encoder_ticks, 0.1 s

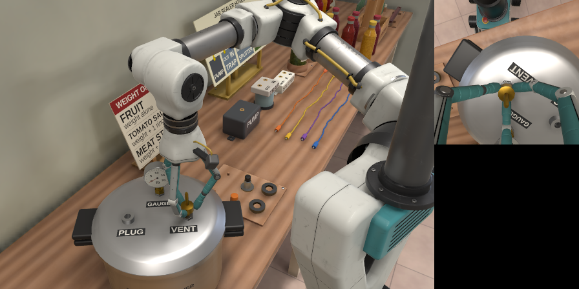R joints 108 10 -89 107 -75 89 -145, 328 110 236, 0 0 -100, 45 89 0, 21, tips 0 -17 198, 14 9 198, -15 8 198. Torso joints 340. Camera -148 408 822, 62 -49 -61, -62 -78 0
3271,2157,1032,3270,1191,3061,393,21,0,-17,198,14,9,198,-15,8,198,340

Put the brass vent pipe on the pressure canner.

3265,2157,1026,3273,1183,3055,396,6,0,-8,195,0,2,194,0,0,192,340
